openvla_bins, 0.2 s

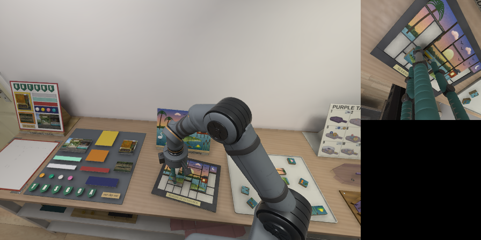R -17 264 774, 1 74 67, 27 -65 71, 49. Base. Camera 777, 0 -74 -67

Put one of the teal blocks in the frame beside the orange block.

126 134 133 128 128 128 91 128 128 128
